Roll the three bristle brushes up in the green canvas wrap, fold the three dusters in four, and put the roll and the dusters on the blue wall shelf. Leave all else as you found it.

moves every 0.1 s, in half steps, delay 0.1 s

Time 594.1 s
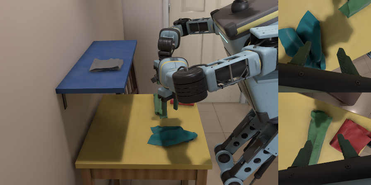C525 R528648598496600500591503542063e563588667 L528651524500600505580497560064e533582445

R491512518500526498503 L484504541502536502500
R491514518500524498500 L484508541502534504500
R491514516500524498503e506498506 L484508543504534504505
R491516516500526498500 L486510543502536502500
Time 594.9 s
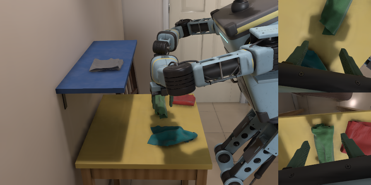C525 R524655605499600500600501504072e566590669 L521655544500600509600499509072e527584463

R496512508500518498503 L491512532502526502503
R496508506500512498500 L493510524502518502500
R498506504500508500500 L497508516502512502500
L498504508500506500500
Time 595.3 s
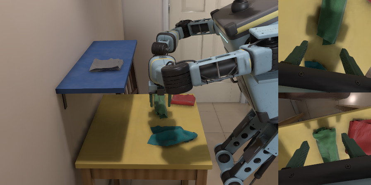C525 R524657607500600500600500493075e567591669 L520657549500599511600500493075e526586468

R500502500500502500500
L500500500500500500500
hold
hold
R500508498 L500508500
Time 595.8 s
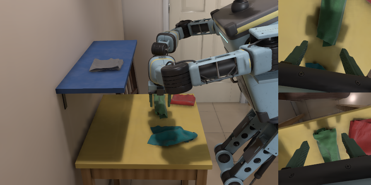C525 R524657607500600500600500492075e567591669 L520657550501599510600500492075e526586469

R500520498500500500503 L500520502500500500503
R498534498 L502534504e500512508
R498544498 L502544506500500500503
R498548498 L502548506
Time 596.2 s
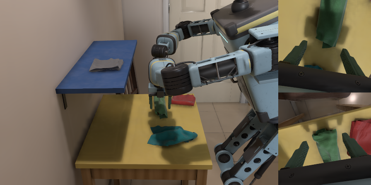C525 R523663606500600500600500492078e567594668 L520663550501599510600500492079e527589470

R496546496 L502546506
R498534496 L500534504
R500524498 L502522502
R500510500 L500510502
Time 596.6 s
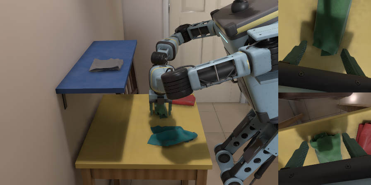C525 R523671606500600500600500492078e566598666 L520671551501599510600500492079e527593472

R500504500
hold
hold
hold
R500504500 L500504506
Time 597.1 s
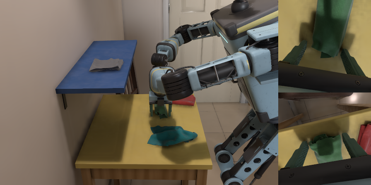C525 R523672606500600500600500492078e566598666 L520672551501599510600500492079e527594472

R500508500 L500506512
R500508500 L502506512
R500506500 L500504504
R500506500 L500504500
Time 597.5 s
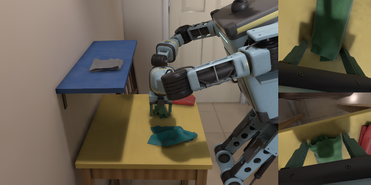C525 R523674606500600500600500492078e566599666 L521673553501599510600500492079e528594474

R500506500500500500494 L500506500500500500493
hold
L494504500
hold
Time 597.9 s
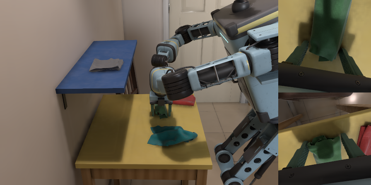C525 R524674606501600500600499492073e566599666 L521673553502599510600499492072e528595474

R496504500500500502493 L494502500500500502492
R496504500
R496504500498500502497
L496504500
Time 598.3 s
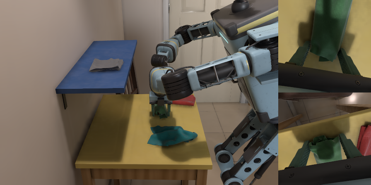C525 R523674606501600500600499492063e566599666 L521673553502599510600499492065e528595475

R496504500500500502493 L496504500502500502493
hold
L494504498500498502497
hold
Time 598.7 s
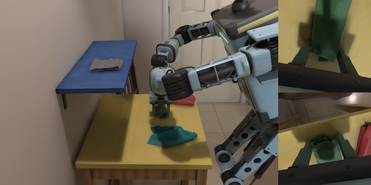C525 R523674606501600500600499492057e566599666 L521673553502599511600499492056e528595474

R496504500500500502493 L496504500500500502493
hold
R496506500
L494502500
R496504500500500502493 L494502500500500502493
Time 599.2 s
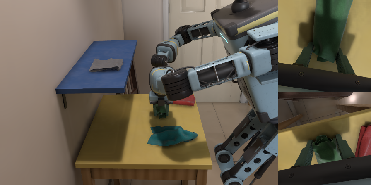C525 R523674606501600500600499492050e566599666 L521673553502599510600499492049e528595474

L494504500
R496504500498500502497
hold
R496504500500500502493 L496504500500500502493
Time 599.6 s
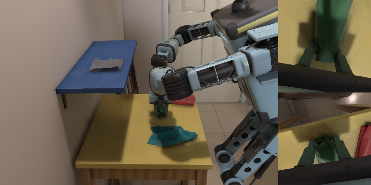C525 R523674606501600500600499493041e566599666 L521673553502599510600499492042e528595474

hold
R496506500500500502493 L496504500500500502493
hold
R496504500500500502493 L496502500502500502493
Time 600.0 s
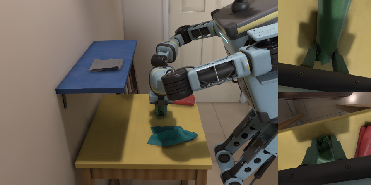C525 R523674606501600500600499492029e566599666 L521673553501599510600500492032e528595474

hold
R494504500498500502493 L498504502
L498504502500500500500
R496504498500500502495 L498504504500500500493
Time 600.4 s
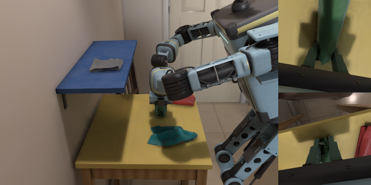C525 R523674606501600500600499492018e566599666 L521673553501599511600500492031e528595474

L498504504500500500504
R496506498500498502494 L500502502
hold
R496504498498500502496
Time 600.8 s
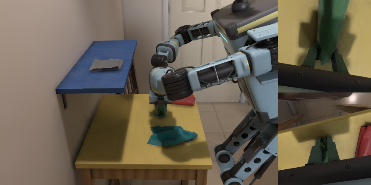C525 R524674606501600500600499492012e566599666 L521673553501600510600500492031e528595474

L500504504
R496504498500500502496
hold
L500502504
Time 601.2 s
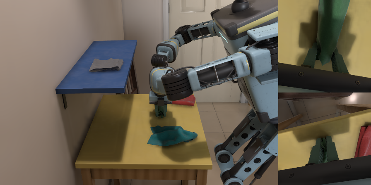C525 R524674606501600500600499492011e566599666 L521673553501600510600500493031e528595474

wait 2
R496498498 L500496504
R496492498 L500490504
R498482498 L500482502
R500474498498500500497 L500476502
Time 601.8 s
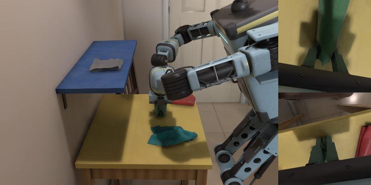C525 R523672606500600501600500493008e566598667 L520671553500600510600500493030e527594474

R500472498498500500497 L500472502
R500472496 L500470504
R502472498 L496470502502500500504
R500472500498500502500 L500474502502500500500
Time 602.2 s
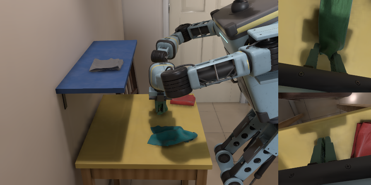C525 R523667606500600500600500492005e567597667 L520666553501599510600500492025e527592473

R500480498500500502497 L500480500
R500486496500498500504 L500486502502500500504
R500492496498498500504 L500492502
R500498498498500500500 L500496504502500500504
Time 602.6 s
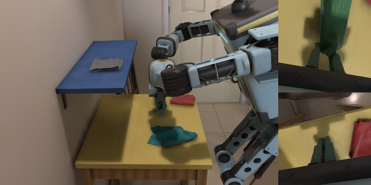C525 R523663606499600500600501493004e567595668 L520663553501599511600500492020e527590472

hold
hold
R500500496
hold
hold
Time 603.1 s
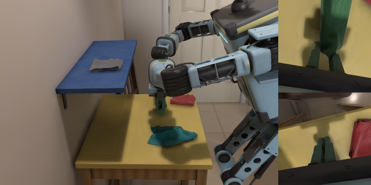C525 R523663606499600500600501492004e567595668 L520662553501599511600500492020e527589472

R500490496 L502490502
R500478496 L500478502
R498464498 L500464502500500500495
R500454500 L500456500e496470498
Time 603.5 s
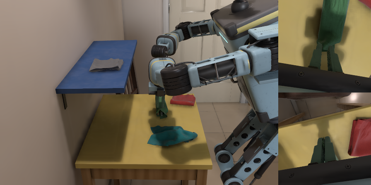C525 R523660606499600499600501493004e567594669 L520659553500599511600500492013e526588471

R500460500500500502500 L500460500500500502497
R500480500
hold
L498500500
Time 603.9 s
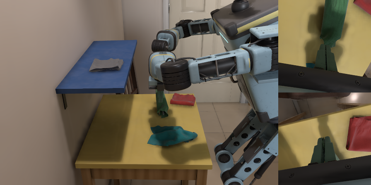C525 R523654606498600500600502493004e567591669 L520653553500599511600501492000e526584471

hold
hold
L504500506504500500527
L507500514506500498540
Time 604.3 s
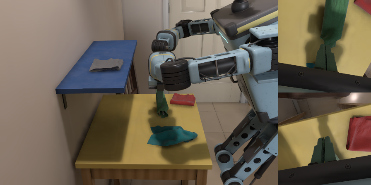C525 R523654606498600500600502493004e567591669 L520653553500599512600501492003e526584471

L509502520510500498540
L509506526514500497540
L509514530516500497540
L507518532518500497535
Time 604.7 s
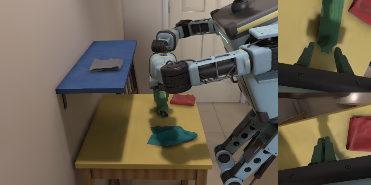C525 R523654606498600500600502493004e567591669 L522654559502598521600500493060e526587471

L505524532520500499500
L503528528520500499507
L503528526516500499500
L503526524512500500500
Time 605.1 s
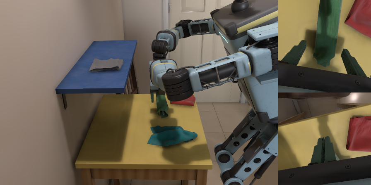C525 R523654606498600500600502493004e567591669 L523659564503594533600500493082e528593470

L501528522510500500500
L503530522508500500500
L501530520508500500500
L501530518508500500500
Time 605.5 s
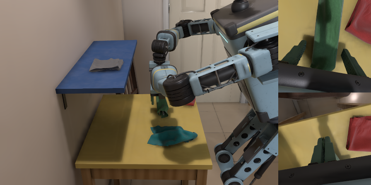C525 R523654606498600500600502493004e567591669 L523666570503591540600500493082e529600472

L501528514508500500500
L502524512506500500500e504512506
L500518508504500500500
L500510506
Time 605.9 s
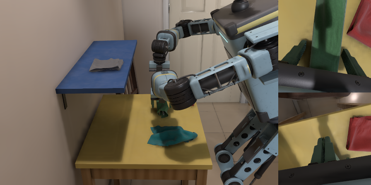C525 R523653606498600500600502493004e567591669 L523671572503590544600500493082e531603473

L500506504502500500500
L500502502
hold
hold
L500500500500500500497
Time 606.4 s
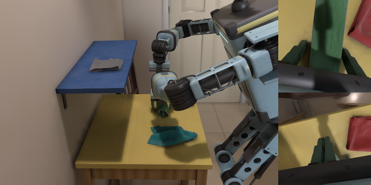C525 R523654606498600500600502493004e567591669 L524672573503589545600500493082e531604473

hold
L500500500500500500497
hold
L500500500500500500497
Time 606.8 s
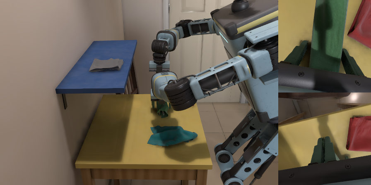C525 R523654606498600500600502493004e567591669 L523672573503589545600500493076e531604473

hold
L500500500500500500497
hold
L500500500500500500497
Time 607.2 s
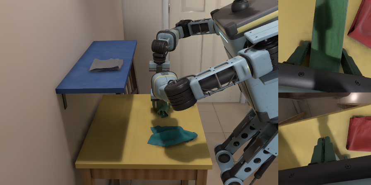C525 R523654606498600500600502493004e567591669 L523672573503589545600500493070e531604473

hold
L500500500500500500497
hold
L500500500500500500497
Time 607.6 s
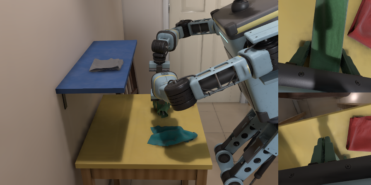C525 R523654606498600500600502493004e567591669 L523672573503589545600500493064e531604473

hold
L500500500500500500497
hold
L500500500500500500497
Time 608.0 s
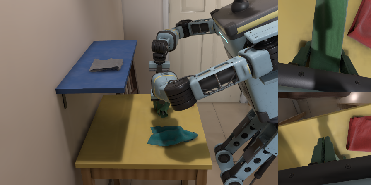C525 R523654606498600500600502493004e567591669 L523672573503589545600500493058e531604473

hold
L500500500500500500497
hold
L500500500500500500497
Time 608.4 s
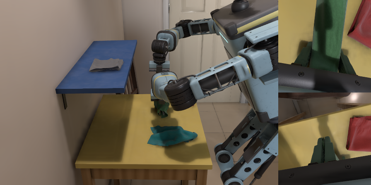C525 R523654606498600500600502493004e567591669 L523672573503589545600500493052e531604473

hold
L500500500500500500497
hold
hold
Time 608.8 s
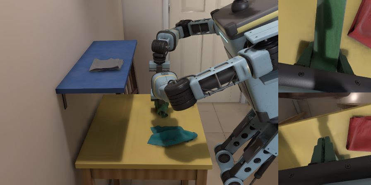C525 R523654606498600500600502493004e567591669 L523672573503589545600500493046e531604473

hold
L500500500500500500497
hold
L500500500500500500497
hold
